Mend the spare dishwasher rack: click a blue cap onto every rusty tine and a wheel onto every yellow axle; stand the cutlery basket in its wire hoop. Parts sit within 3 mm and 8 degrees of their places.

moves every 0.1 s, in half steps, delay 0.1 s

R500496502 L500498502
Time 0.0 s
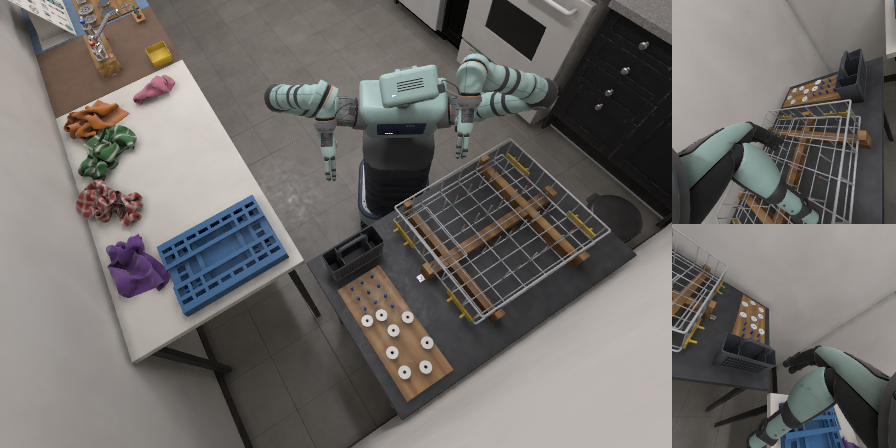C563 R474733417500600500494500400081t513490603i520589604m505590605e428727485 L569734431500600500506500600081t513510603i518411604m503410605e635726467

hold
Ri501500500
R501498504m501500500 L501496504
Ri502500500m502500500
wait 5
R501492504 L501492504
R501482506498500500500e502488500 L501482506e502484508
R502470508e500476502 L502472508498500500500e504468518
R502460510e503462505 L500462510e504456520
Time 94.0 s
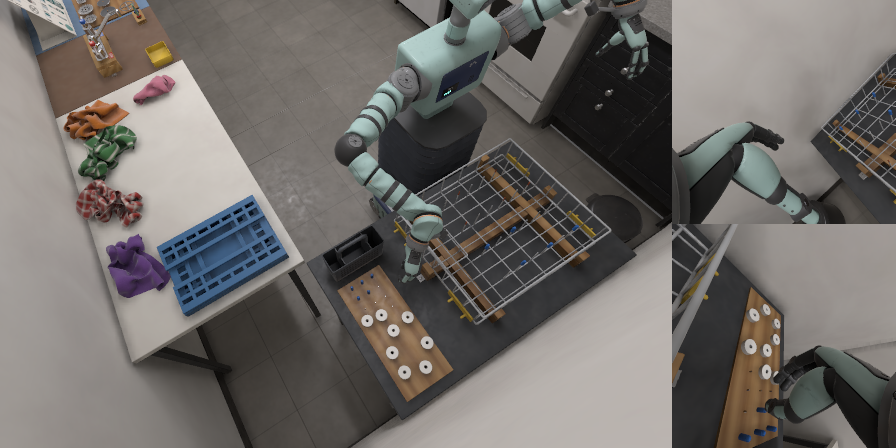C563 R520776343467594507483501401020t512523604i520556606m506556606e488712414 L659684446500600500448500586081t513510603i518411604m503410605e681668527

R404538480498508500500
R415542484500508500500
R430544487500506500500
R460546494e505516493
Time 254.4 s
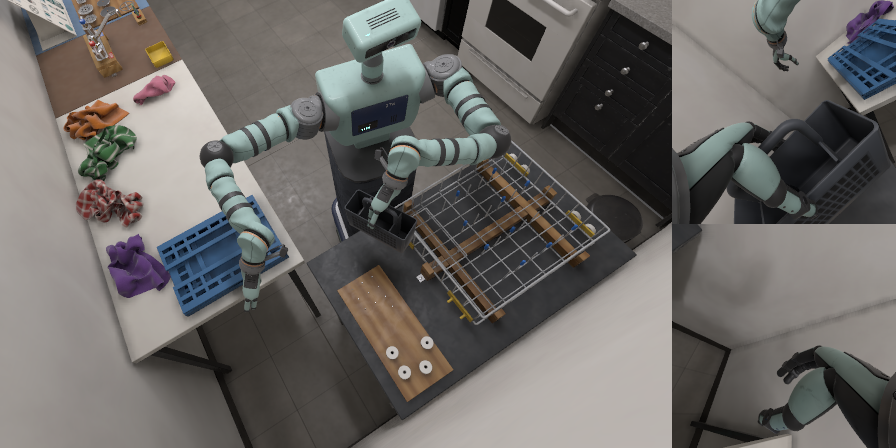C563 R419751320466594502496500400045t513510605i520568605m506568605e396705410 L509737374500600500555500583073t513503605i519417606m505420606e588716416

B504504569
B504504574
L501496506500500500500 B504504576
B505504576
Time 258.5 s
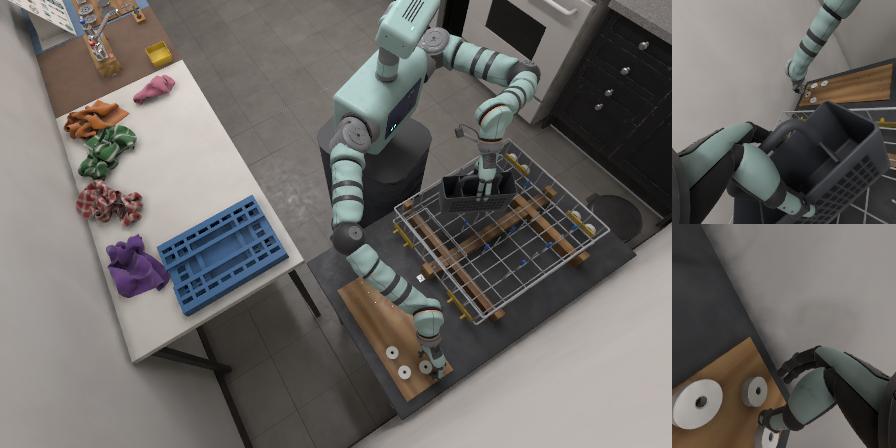C563 R536796280470594482551500414045t513510605i520568605m506568605e485727353 L578737394500600500499500600073t512503604i519417606m505420606e619716475

R502512502
R502518502
R500522502
R500520502
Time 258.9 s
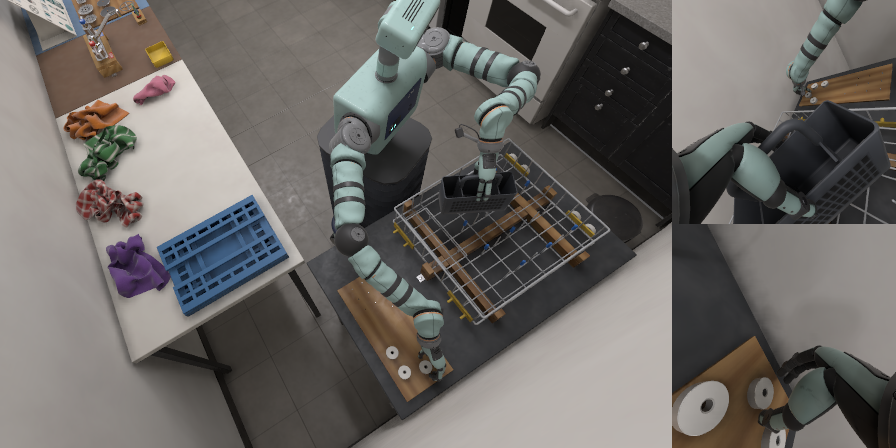C563 R537800279470594482551500414045t513510605i520568605m506568605e486729353 L578737394500600500499500600072t512503604i519417606m505420606e619716475

R501518504t500503500i500497500m500497500
R499512504t500505500i500495500m500495500
R499504504
Rt500505500i500495500m500495500
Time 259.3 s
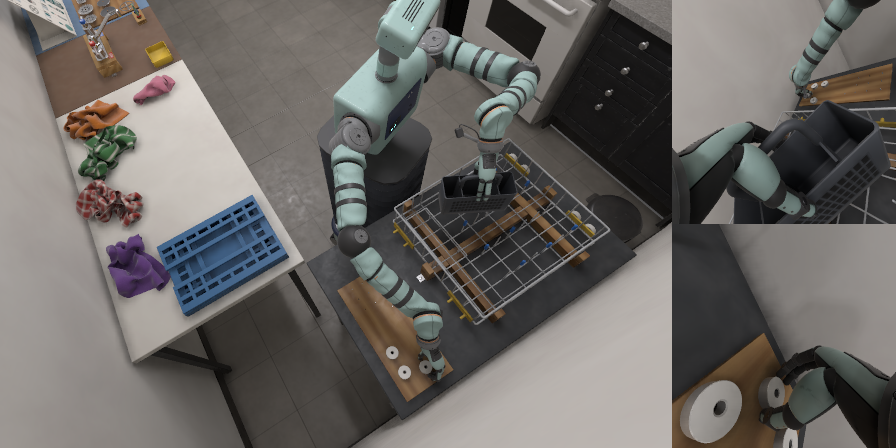C563 R537804279470594482551500414039t513513605i520565605m506565605e488732353 L578737394500600500499500600072t512503604i519417606m505420606e619716475

Rt500505500i500495500m500495500
Ri500495500m500495500
Rt500499500i500498500m499500500
Rt500508499i499497500m500497499
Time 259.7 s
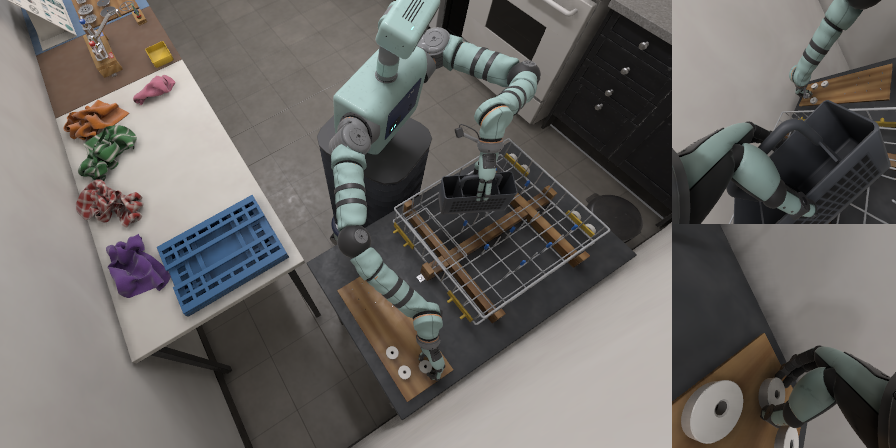C563 R537804279470594482551500414033t513515605i521560605m506561606e488732353 L578737394500600500499500600072t512503604i519417606m505420606e619716475

Rt501516496i499494498m500493497
Rt502523494i499491498m500490497
hold
R499492504i499489498m499489497
R499472504
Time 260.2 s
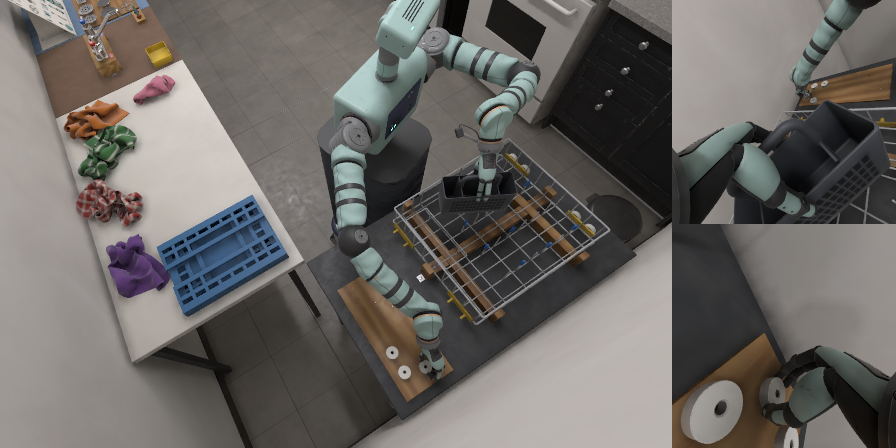C563 R537804279470594482551500414031t513518604i521560605m506561605e488732353 L578737394500600500499500600072t512503604i519417606m505420606e619716475

R501450504502500498500
R504442509506500491500
R507446517511502484500
R508458521518502476500
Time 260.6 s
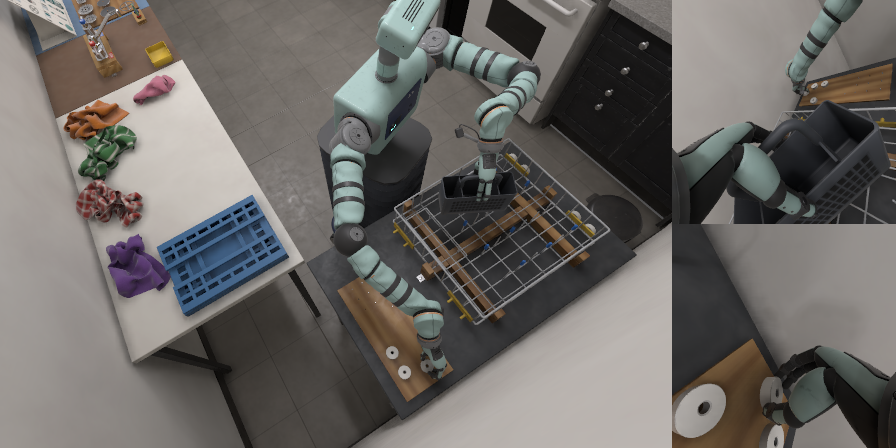C563 R538796280473595484551500414029t513518604i521560606m505559605e485727353 L578737394500600500499500600072t512503604i519417606m505420606e619716475

R509472523521502471500
R511482522522504469500i497488497
R511486524522504469500
R511490526522502469500
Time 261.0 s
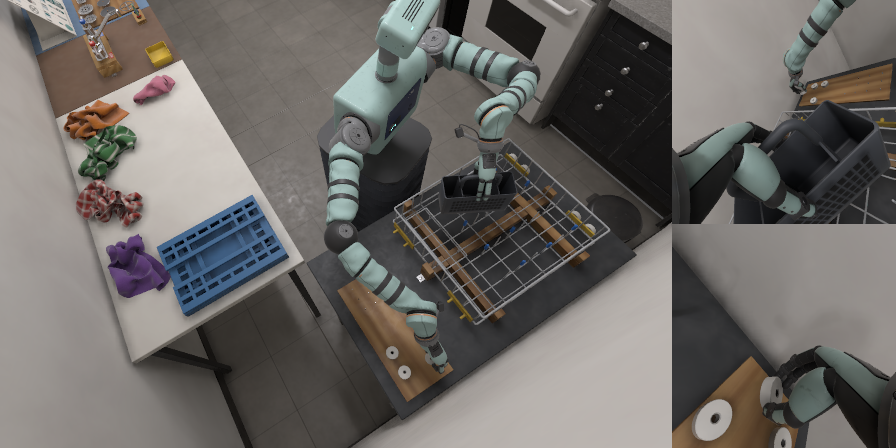C563 R541790285496600501549503413029t513518604i521560606m505559605e478724353 L578737394500600500499500600072t512503604i519417606m505420606e619716475

R513494526522502469500
R513500526522504469500
R511504526522504469500
R511506524522504469500
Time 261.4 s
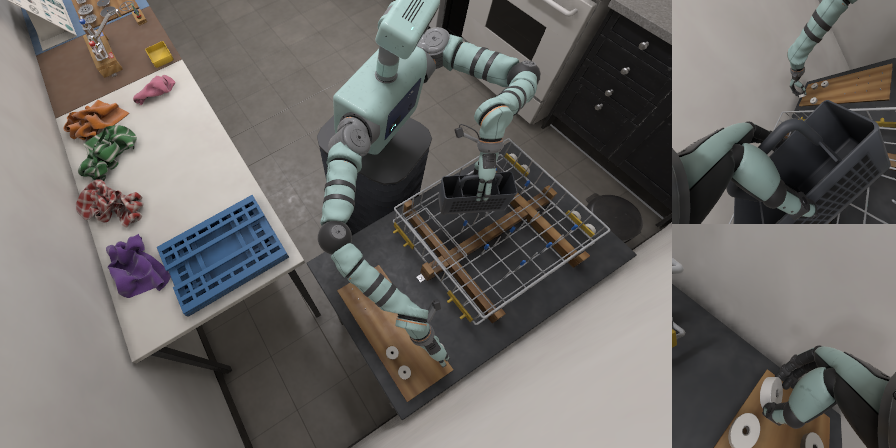C563 R544790290516597516549506413029t513518604i520561606m504559605e475726354 L578737394500600500499500600072t512503604i519417606m505420606e619716475

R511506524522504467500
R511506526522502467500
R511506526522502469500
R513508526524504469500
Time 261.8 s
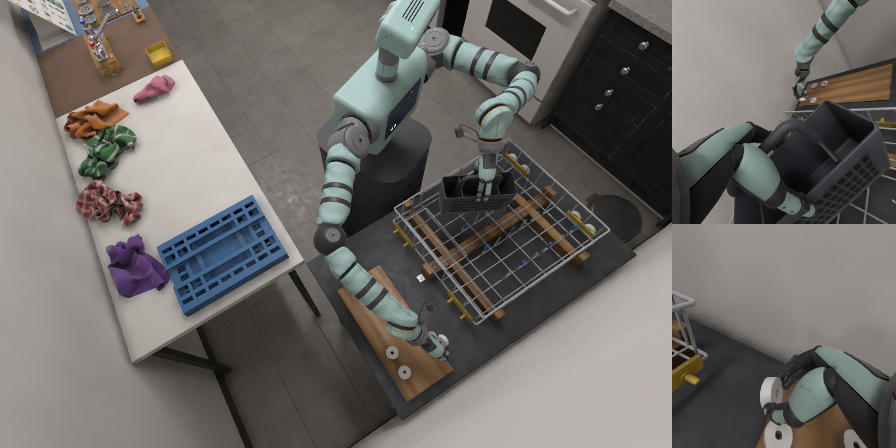C563 R548792295539587531548509413029t513518604i520561606m504559605e471732355 L578737394500600500499500600072t512503604i519417606m505420606e619716475

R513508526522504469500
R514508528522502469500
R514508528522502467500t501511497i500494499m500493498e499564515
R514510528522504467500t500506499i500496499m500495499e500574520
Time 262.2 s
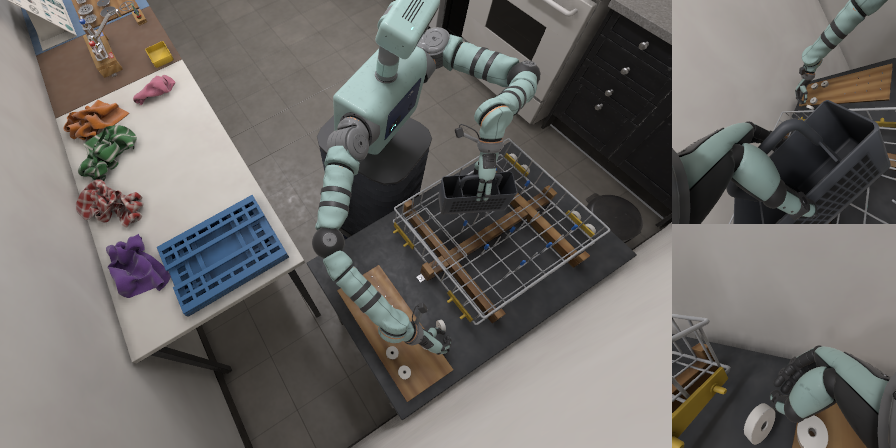C563 R551794301558569544549514414003t514535600i518550603m505551603e470740356 L578737394500600500499500600072t512503604i519417606m505420606e619716475

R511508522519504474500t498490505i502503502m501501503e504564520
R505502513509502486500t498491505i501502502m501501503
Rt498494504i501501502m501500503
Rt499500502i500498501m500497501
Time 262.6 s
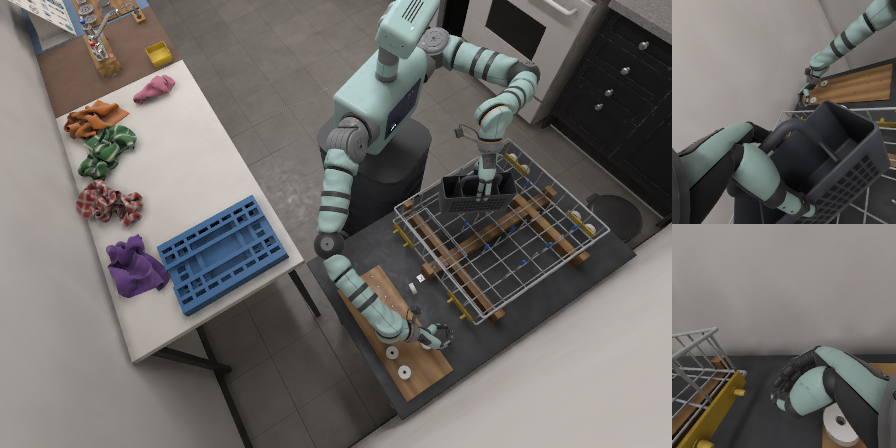C563 R554795305570551550550515415005t513532603i520550604m505549604e469752360 L578737394500600500499500600072t512503604i519417606m505420606e619716475

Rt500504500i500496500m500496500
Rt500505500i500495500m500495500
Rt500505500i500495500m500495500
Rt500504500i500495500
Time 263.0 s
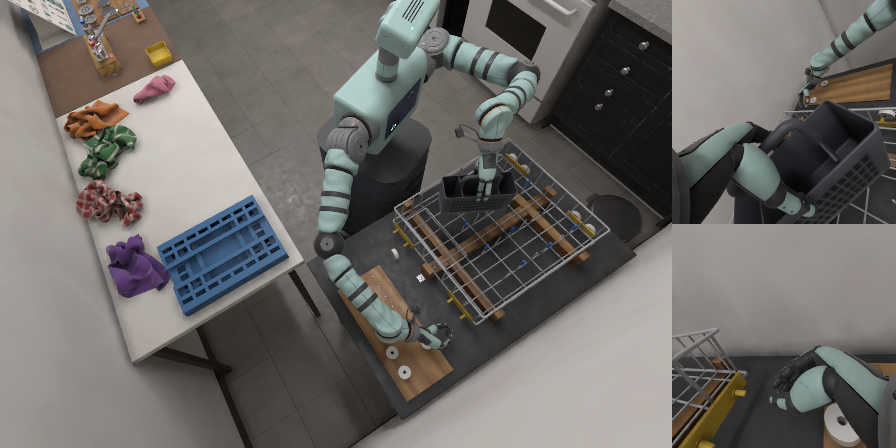C563 R554795305570551550550515415000t513533604i520547605m506545605e469752360 L578737394500600500499500600072t512503604i519417606m505420606e619716475

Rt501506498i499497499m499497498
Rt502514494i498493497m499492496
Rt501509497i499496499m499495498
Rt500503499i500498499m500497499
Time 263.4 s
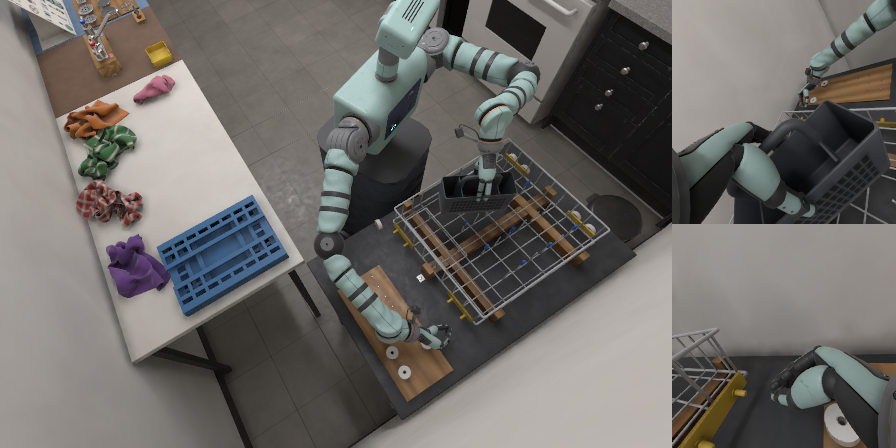C563 R554795305570551550550515415000t513537604i520543605m505542605e469752360 L578737394500600500499500600072t512503604i519417606m505420606e619716475

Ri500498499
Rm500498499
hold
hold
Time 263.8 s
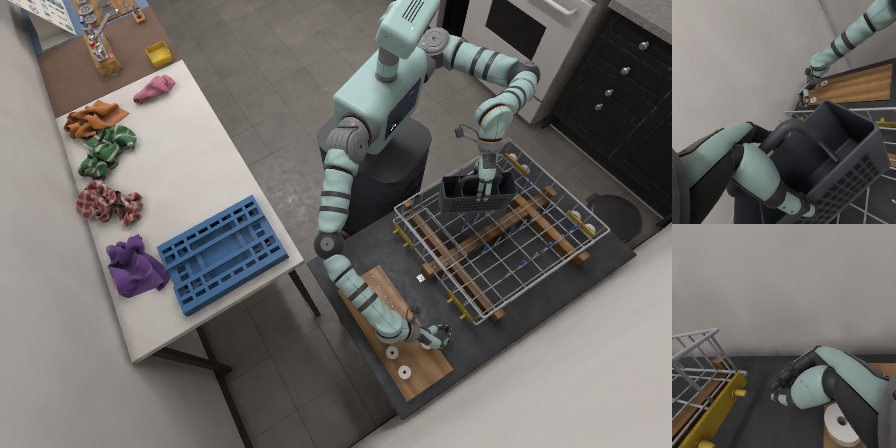C563 R554795305570551550550515415000t513536604i520543605m505542605e469752360 L578737394500600500499500600072t512503604i519417606m505420606e619716475

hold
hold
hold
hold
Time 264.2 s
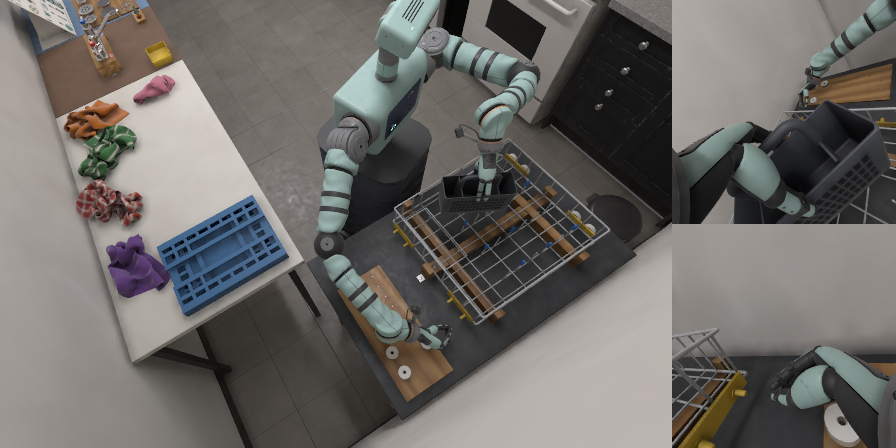C563 R554795305570551550550515415000t513536604i520543605m505542605e469752360 L578737394500600500499500600072t512503604i519417606m505420606e619716475

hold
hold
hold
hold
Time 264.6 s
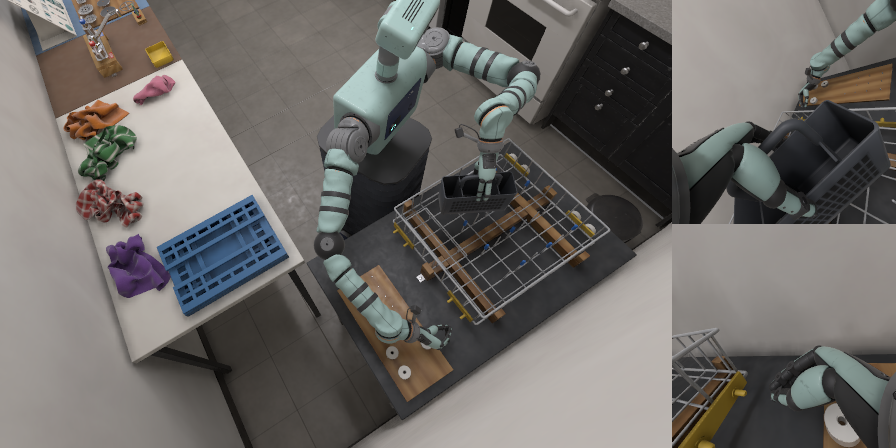C563 R554795305570551550550515415000t513536604i520543605m505542605e469752360 L578737394500600500499500600072t512503604i519417606m505420606e619716475

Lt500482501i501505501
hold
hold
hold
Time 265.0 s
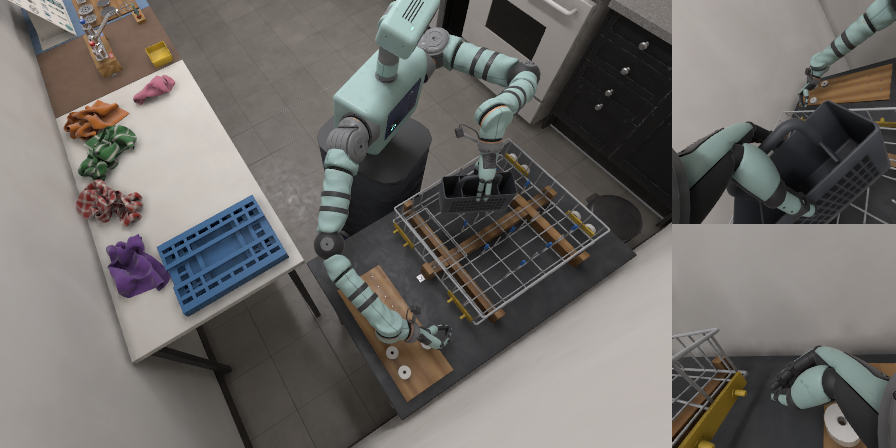C563 R554795305570551550550515415000t513536604i520543605m505542605e469752360 L578737394500600500499500600072t512503604i520417606m506420606e619716475

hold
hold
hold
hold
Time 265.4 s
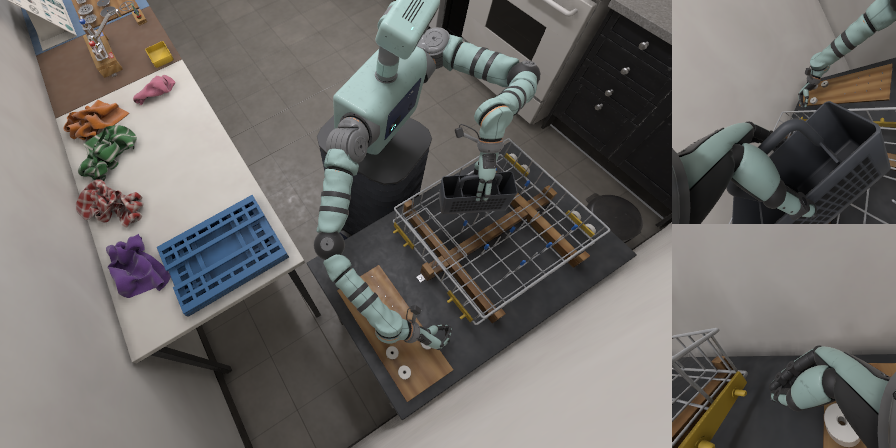C563 R554795305570551550550515415000t513536604i520543605m505542605e469752360 L578737394500600500499500600072t512503604i520417606m506420606e619716475

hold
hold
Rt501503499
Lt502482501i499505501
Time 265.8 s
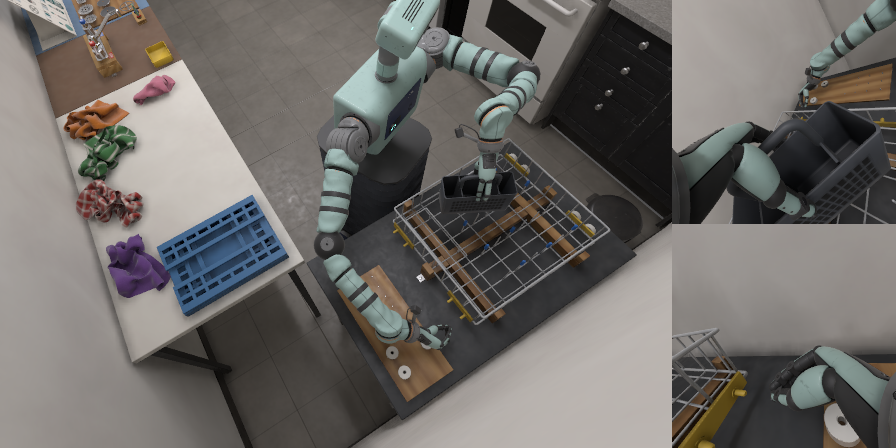C563 R554795305570551550550515415000t513536604i520543605m505542605e469752360 L578737394500600500499500600072t512503604i520417606m506420606e619716475

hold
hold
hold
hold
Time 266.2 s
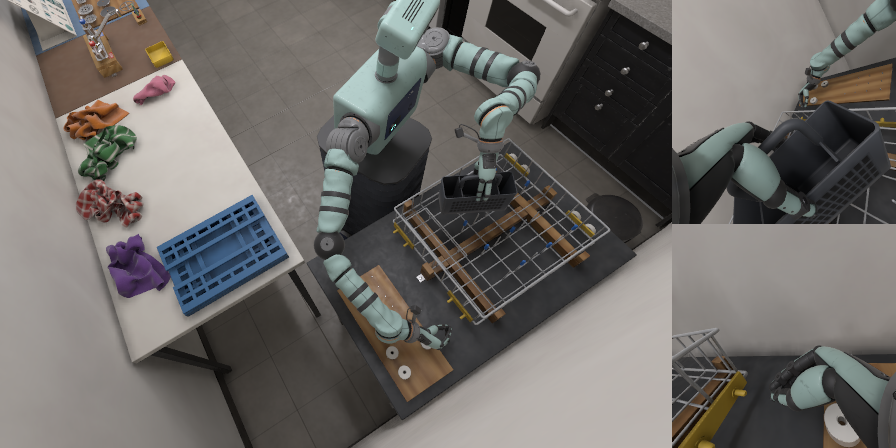C563 R554795305570551550550515415000t513536604i520543605m505542605e469752360 L578737394500600500499500600072t513503604i520417606m506420606e619716475

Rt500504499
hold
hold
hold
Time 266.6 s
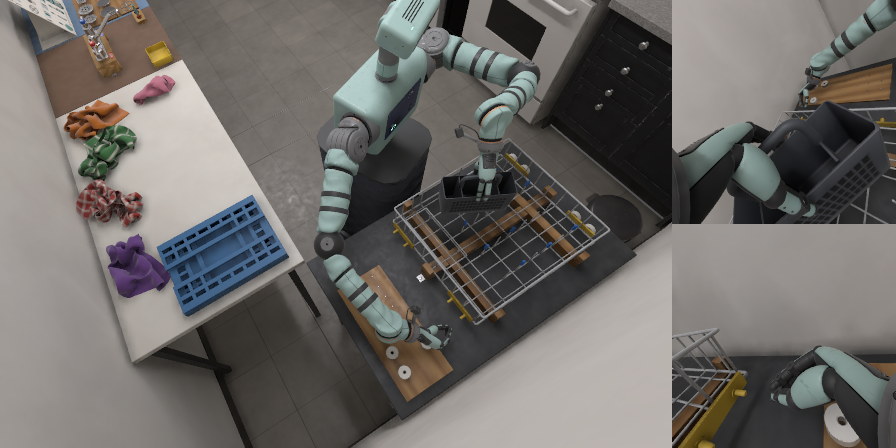C563 R554795305570551550550515415000t513536604i520543605m505542605e469752360 L578737394500600500499500600072t513503604i520417606m506420606e619716475

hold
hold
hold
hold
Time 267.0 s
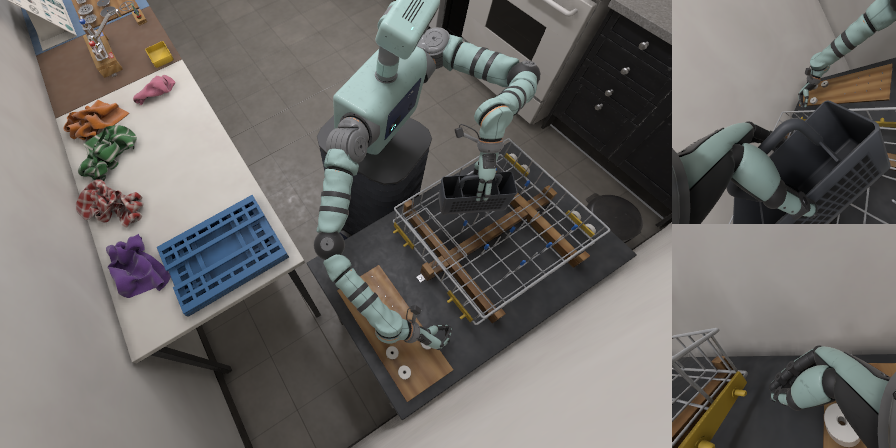C563 R554795305570551550550515415000t513536604i520543605m505542605e469752360 L578737394500600500499500600072t513503604i520417606m506420606e619716475

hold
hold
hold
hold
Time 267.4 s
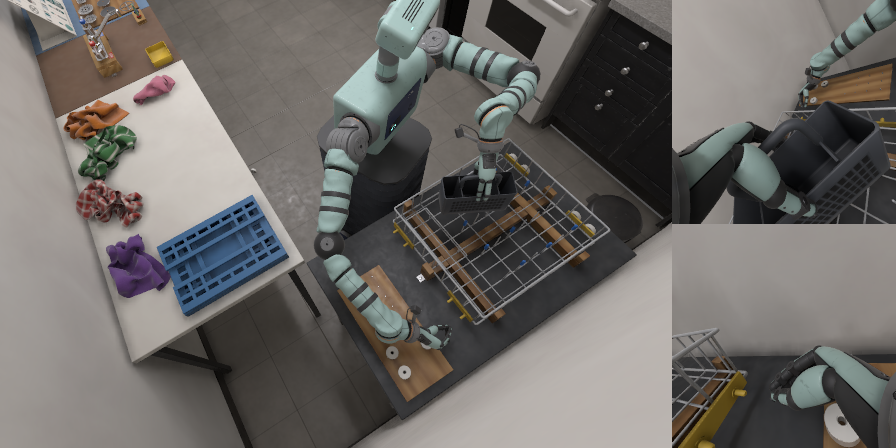C563 R554795305570551550550515415000t513536604i520543605m505542605e469752360 L578737394500600500499500600072t513503604i520417606m506420606e619716475

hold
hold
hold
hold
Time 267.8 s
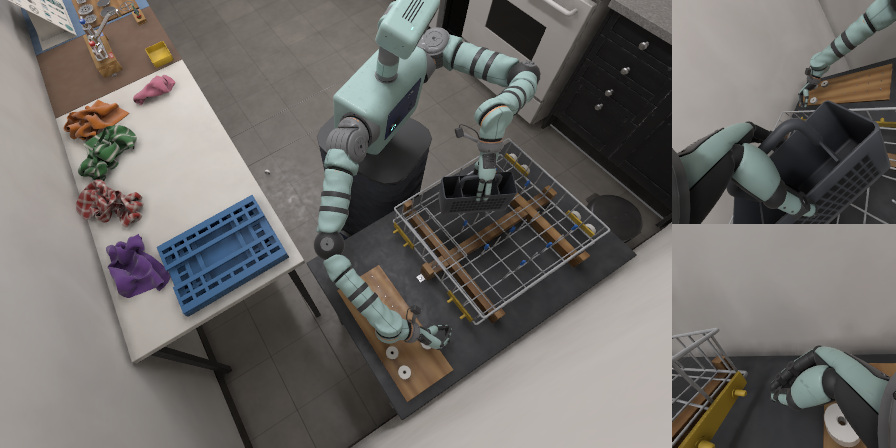C563 R554795305570551550550515415000t513536604i520543605m505542605e469752360 L578737394500600500499500600072t513503604i520417606m506420606e619716475

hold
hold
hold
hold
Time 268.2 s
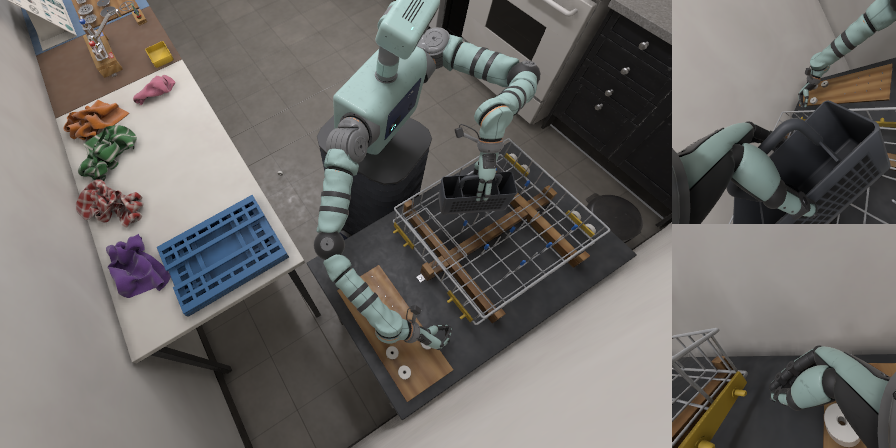C563 R554795305570551550550515415000t513536604i520543605m505542605e469752360 L578737394500600500499500600072t513503604i520417606m506420606e619716475

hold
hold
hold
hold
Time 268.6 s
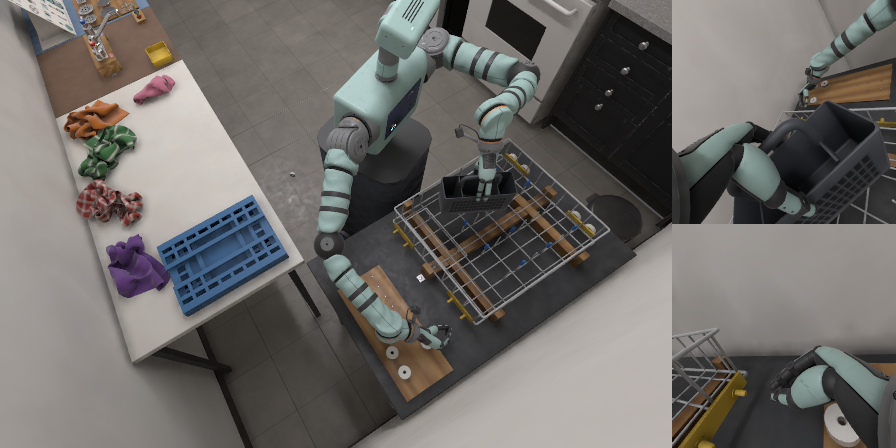C563 R554795305570551550550515415000t513536604i520543605m505542605e469752360 L578737394500600500499500600072t513503604i520417606m506420606e619716475

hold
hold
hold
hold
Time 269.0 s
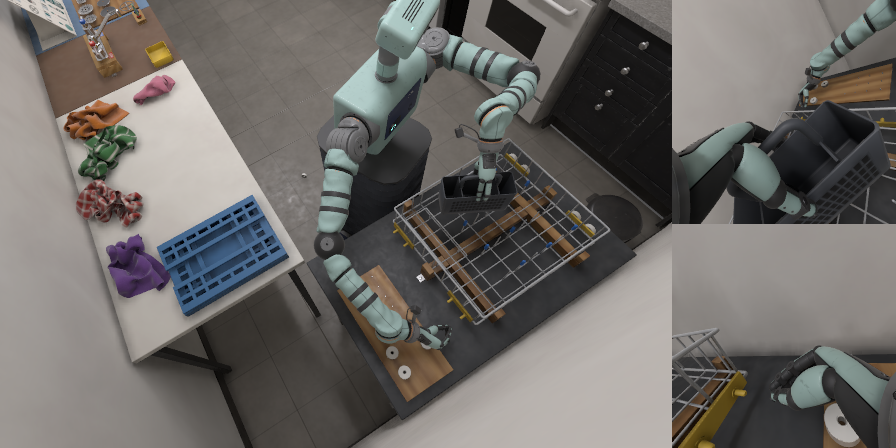C563 R554795305570551550550515415000t513536604i520543605m505542605e469752360 L578737394500600500499500600072t513503604i520417606m506420606e619716475

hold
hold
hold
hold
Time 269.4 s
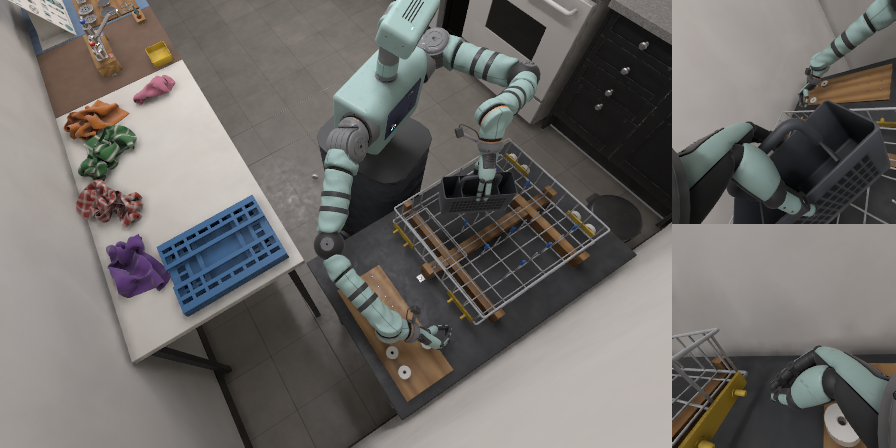C563 R554795305570551550550515415000t513536604i520543605m505542605e469752360 L578737394500600500499500600072t513503604i520417606m506420606e619716475

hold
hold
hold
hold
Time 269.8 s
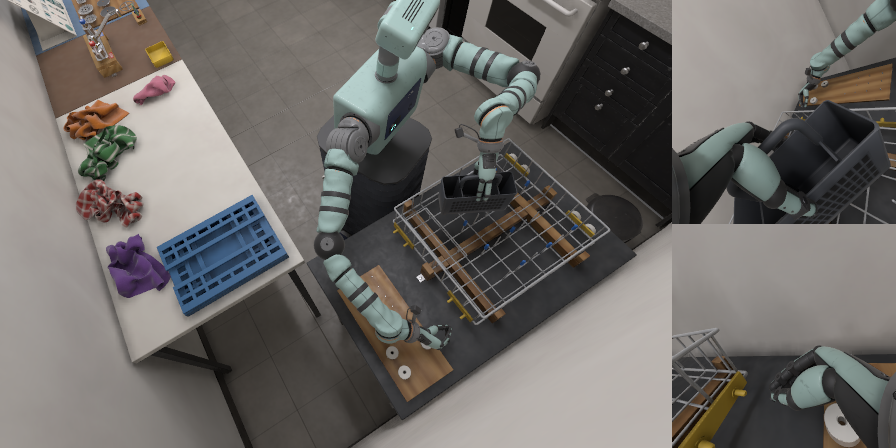C563 R554795305570551550550515415000t513536604i520543605m505542605e469752360 L578737394500600500499500600072t513503604i520417606m506420606e619716475

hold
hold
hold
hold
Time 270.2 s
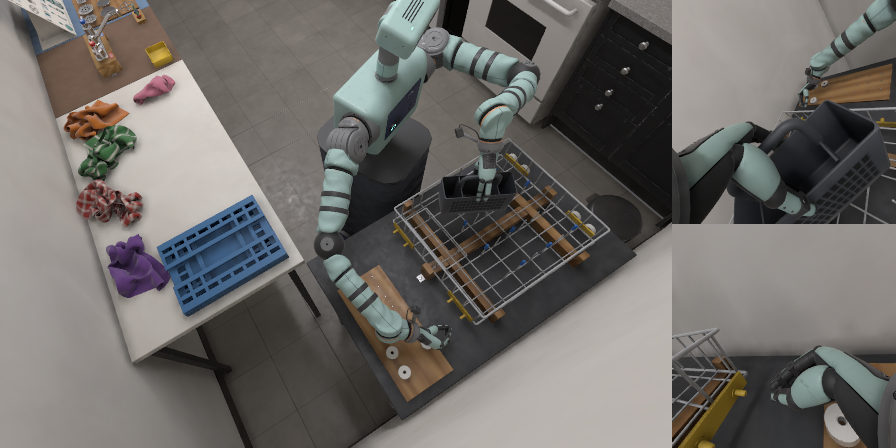C563 R554795305570551550550515415000t513536604i520543605m505542605e469752360 L578737394500600500499500600072t513503604i520417606m506420606e619716475

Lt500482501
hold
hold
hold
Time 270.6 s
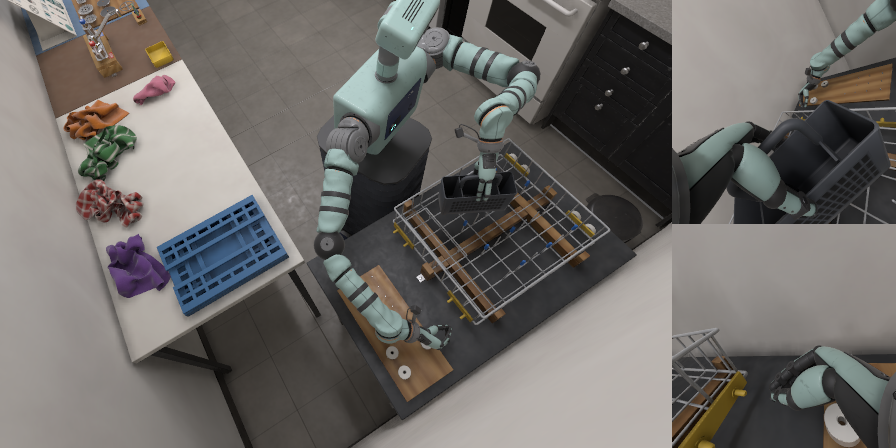C563 R554795305570551550550515415000t513536604i520543605m505542605e469752360 L578737394500600500499500600072t513503604i520417606m506420606e619716475

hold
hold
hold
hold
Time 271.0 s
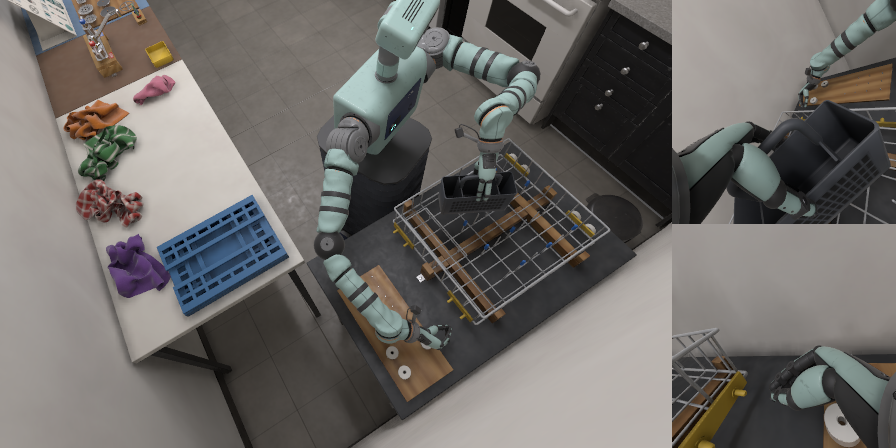C563 R554795305570551550550515415000t513536604i520543605m505542605e469752360 L578737394500600500499500600072t513503604i520417606m506420606e619716475

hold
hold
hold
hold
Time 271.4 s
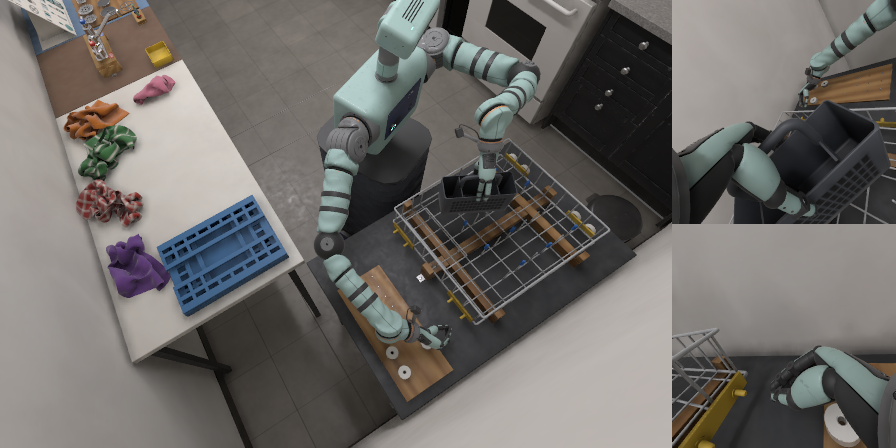C563 R554795305570551550550515415000t513536604i520543605m505542605e469752360 L578737394500600500499500600072t513503604i520417606m506420606e619716475

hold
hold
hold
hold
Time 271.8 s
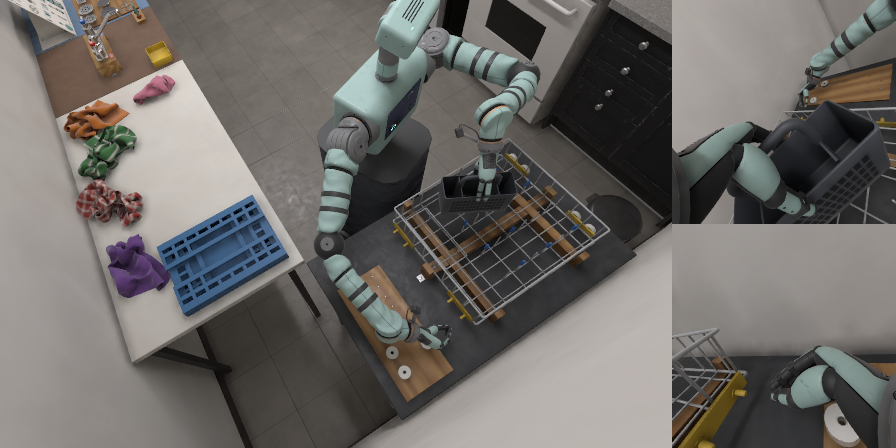C563 R554795305570551550550515415000t513536604i520543605m505542605e469752360 L578737394500600500499500600072t513503604i520417606m506420606e619716475

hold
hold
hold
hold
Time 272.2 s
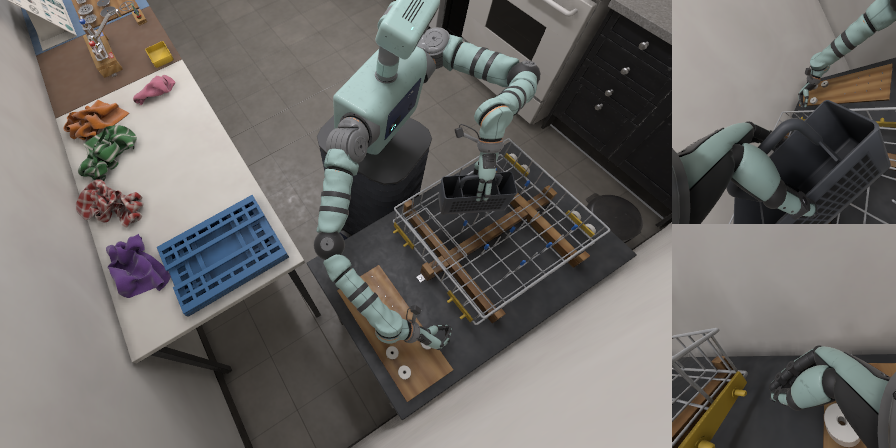C563 R554795305570551550550515415000t513536604i520543605m505542605e469752360 L578737394500600500499500600072t513503604i520417606m506420606e619716475

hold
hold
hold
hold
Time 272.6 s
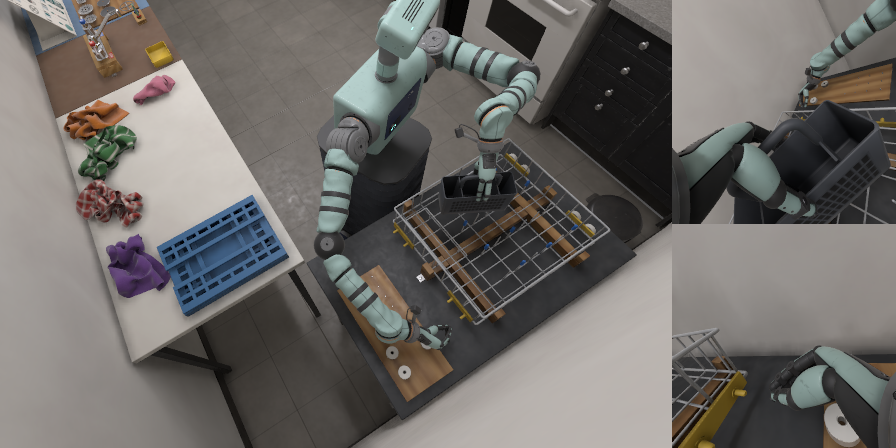C563 R554795305570551550550515415000t513536604i520543605m505542605e469752360 L578737394500600500499500600072t513503604i520417606m506420606e619716475

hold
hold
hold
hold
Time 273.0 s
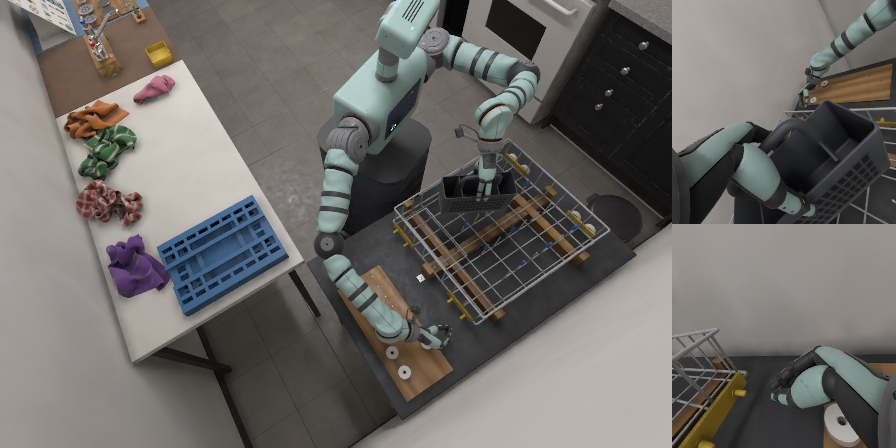C563 R554795305570551550550515415000t513536604i520543605m505542605e469752360 L578737394500600500499500600072t513503604i520417606m506420606e619716475

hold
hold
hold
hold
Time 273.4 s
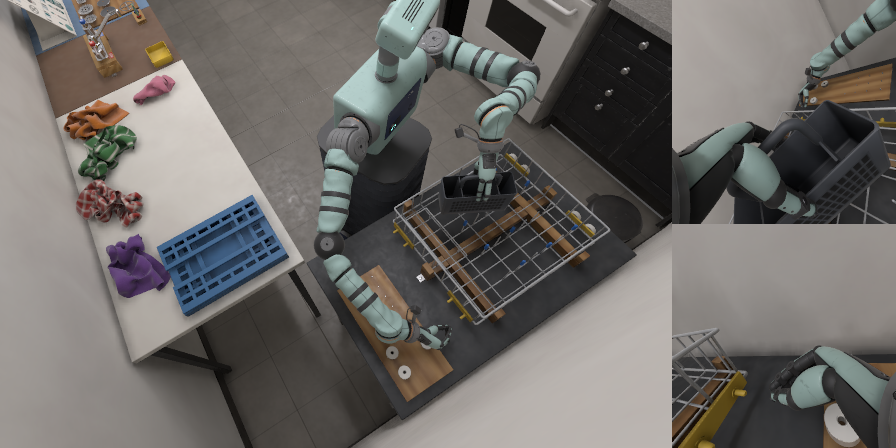C563 R554795305570551550550515415000t513536604i520543605m505542605e469752360 L578737394500600500499500600072t513503604i520417606m506420606e619716475

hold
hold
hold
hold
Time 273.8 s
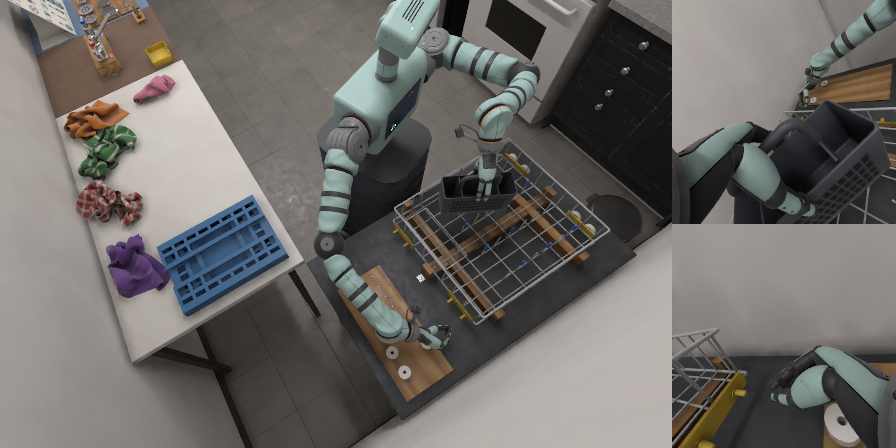C563 R554795305570551550550515415000t513536604i520543605m505542605e469752360 L578737394500600500499500600072t513503604i520417606m506420606e619716475

hold
hold
R496474501t500503499i499499500m500499499
R491454496498500502500t500496500i500506501m501506501e493484495
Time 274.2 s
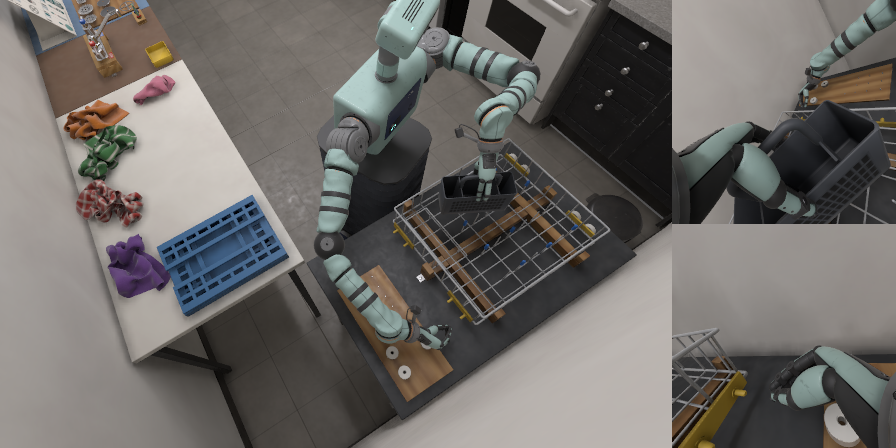C563 R554795305570551550550515415000t513536604i520543605m505542605e469752360 L578737394500600500499500600072t513503604i520417606m506420606e619716475

R484454491493502514500t500483501i501516501m501518501e488468492
R479462486485502525500t500475500i501523500m501523500e489452488
R474468483482502532500i500520500m500521500
R474476481482502534500i499512499m499512499
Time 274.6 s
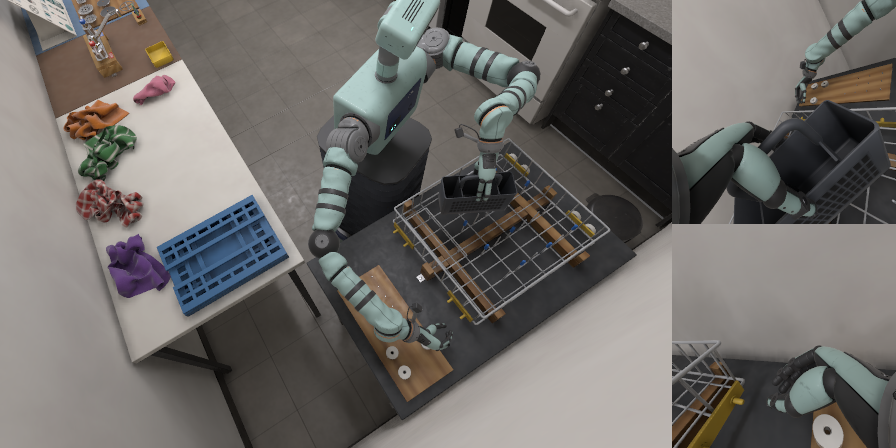C563 R551788302565560546548515413020t513524605i521556606m506556606e465745358 L578737394500600500499500600072t513503604i520417606m506420606e619716475

R473478479482502532500
R473480479482504532500
R471484479482504532500
R471486479482502532500
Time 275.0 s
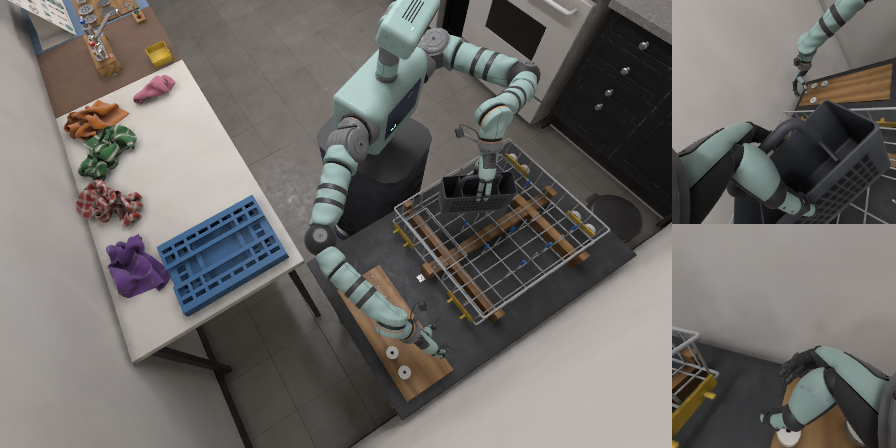C563 R545784296548580535542514410044t513511604i520568605m505568605e465734357 L578737394500600500499500600072t513503604i520417606m506420606e619716475

R473490479482502534500
R473494479482502534500
R473498479482502532500
R474500481482504532500
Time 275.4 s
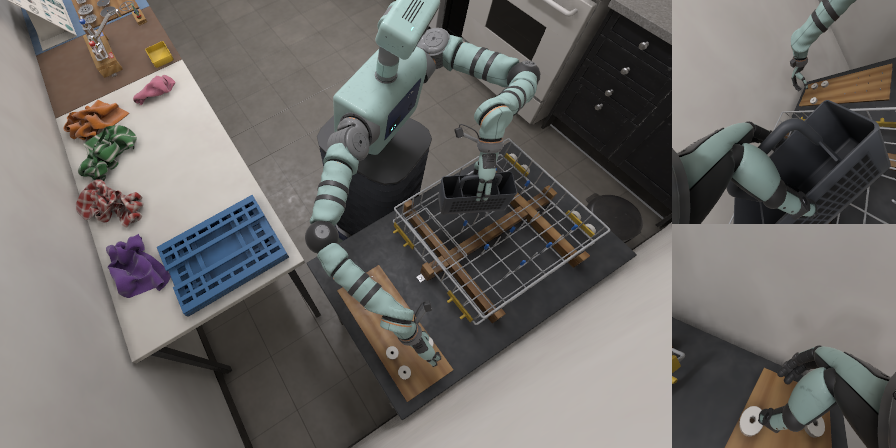C563 R538784290527593523537512408045t513511604i520568605m505568605e467728356 L578737394500600500499500600072t513503604i520417606m506420606e619716475

R476502480482504532500
R476506480482502532500
R474508481482502534500
R474506481482502534500
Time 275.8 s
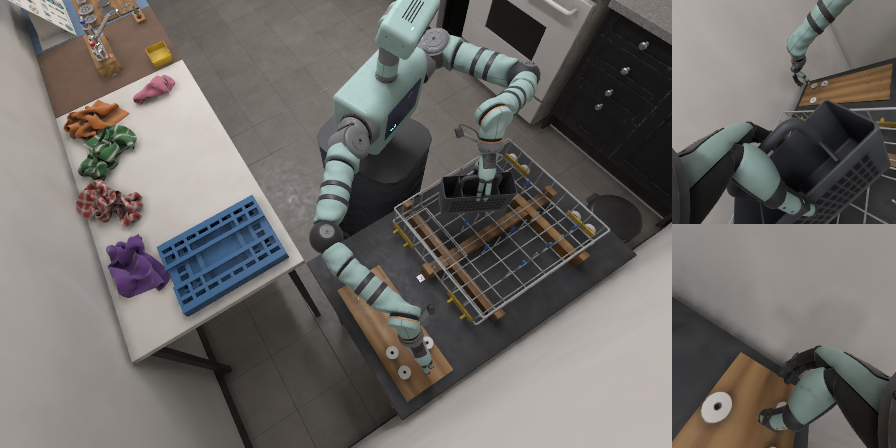C563 R531785285504599510532508406045t513511604i520568605m505568605e470727355 L578737394500600500499500600072t513503604i520417606m506420606e619716475

R476506480482502532500
R476510480482502532500
R476516482483504530500
R479524486485502525500
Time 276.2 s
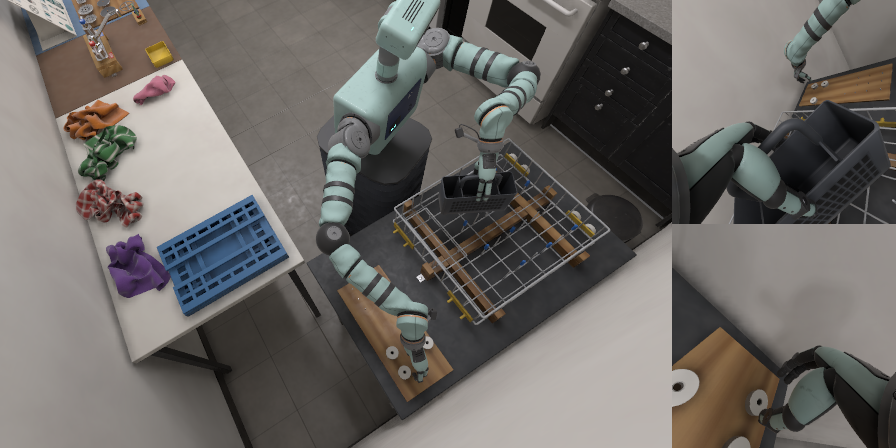C563 R524788278476597495529503404045t513511604i520568605m505568605e476729354 L578737394500600500499500600072t513503604i520417606m506420606e619716475

R484534491491502516500
R491538498
R496524501
hold
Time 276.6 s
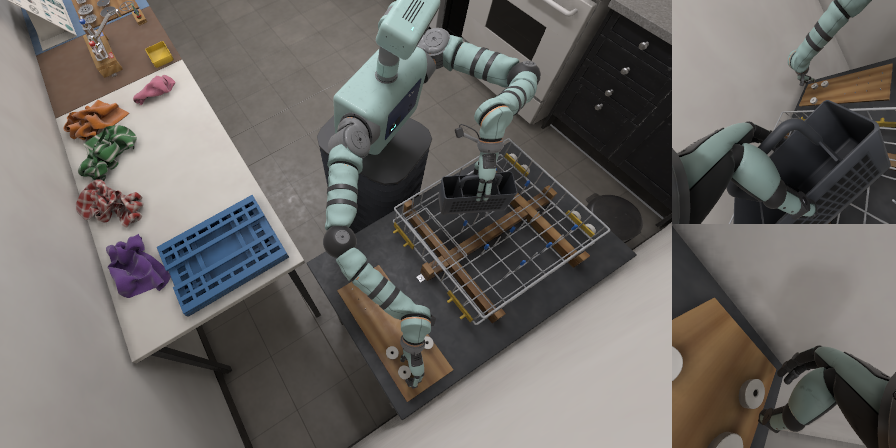C563 R521796276467594491527500404045t513511604i520568605m505568605e478733354 L578737394500600500499500600072t513503604i520417606m506420606e619716475

hold
hold
R499504504
R498512502
